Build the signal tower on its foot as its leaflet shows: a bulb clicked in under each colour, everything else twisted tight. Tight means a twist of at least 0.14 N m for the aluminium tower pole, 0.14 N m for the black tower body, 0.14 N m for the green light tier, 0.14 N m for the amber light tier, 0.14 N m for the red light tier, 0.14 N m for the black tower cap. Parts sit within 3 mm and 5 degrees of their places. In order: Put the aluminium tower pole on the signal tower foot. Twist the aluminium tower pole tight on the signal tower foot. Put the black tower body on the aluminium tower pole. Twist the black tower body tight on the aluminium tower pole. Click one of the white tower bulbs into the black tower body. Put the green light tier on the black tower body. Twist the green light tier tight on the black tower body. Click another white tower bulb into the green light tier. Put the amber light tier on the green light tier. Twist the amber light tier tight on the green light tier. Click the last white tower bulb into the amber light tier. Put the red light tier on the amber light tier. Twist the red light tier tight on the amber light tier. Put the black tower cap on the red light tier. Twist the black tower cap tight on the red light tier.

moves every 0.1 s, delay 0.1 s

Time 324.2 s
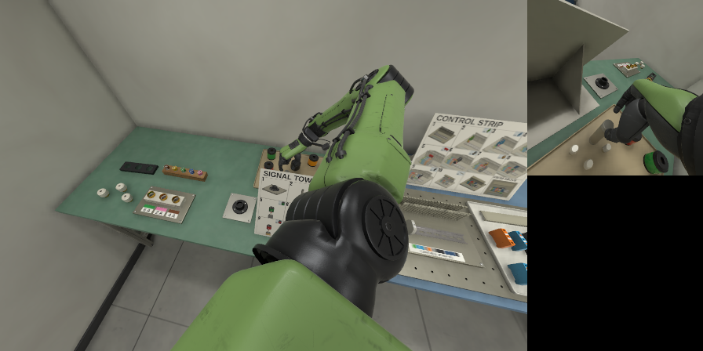C554 R527654371495599490403493478022t515521624i515573625m506543574r490540566e565552343 E448554

R499516499504512497500
R499517499505511497500
R499515499506509497500t500503500i500497500
R499511499505507498500t500506499
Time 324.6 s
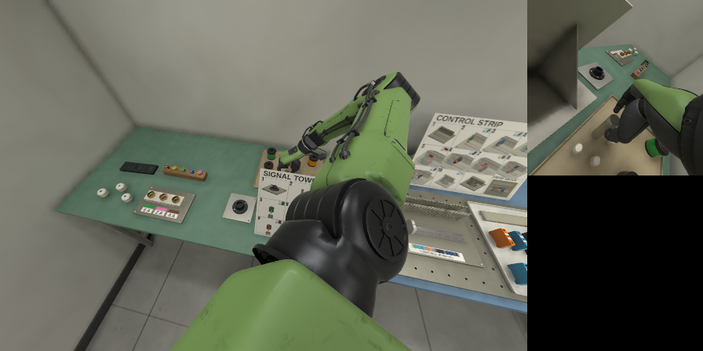C554 R527662371499600497400499495022t515521624i515572625m506543574r490540566e569555340 E448554

R500507499503504499500t500503500i500498500
Rt500505499i500496499
Rt501510498i501491498m500500497r500500497
Rt500501500i500499500m500501500r500501500
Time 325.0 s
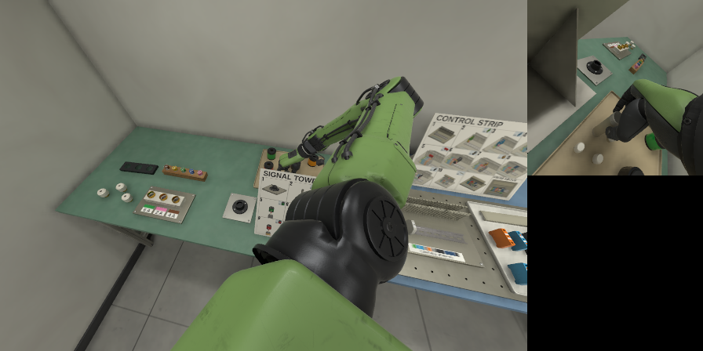C554 R527664371500600500400500499013t515528624i515568624m506543573r490540566e571556339 E448554

Rt500504500i500496500m500500499r500500499
Rt501508498i501491498m500500497r500501498
Rt501515496i502485496r500500497
Rr500500497
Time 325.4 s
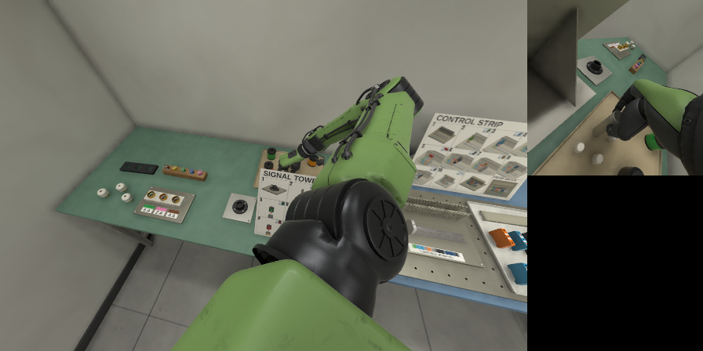C554 R527663371500600500400500499009t515530623i516565624m506543570r490541563e571556339 E448554

Rt501514496i502486496m500500497r500500497
Rm500500497
Rm500500497r500500497
Rm500500497r500501497
